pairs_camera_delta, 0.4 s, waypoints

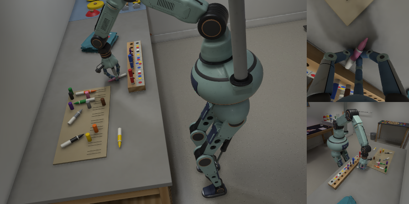R -212 -142 1655, 24 70 67, -42 -55 73, 14, tips 0 -20 147, 11 9 144, -7 8 145. Base. Camera 1720, -13 -76 -64

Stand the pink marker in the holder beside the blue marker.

position x=-2 y=-8 z=-6 rotation rx=+0.2 ry=-0.1 rz=+0.9 grip=-14 thumb thumb_x=+0 thumb_y=+10 thumb_z=-4 index index_x=+0 index_y=-7 index_z=-1 middle middle_x=+2 middle_y=-12 middle_z=-4 | base forward=+0 left=+0 turn_left=+0.0
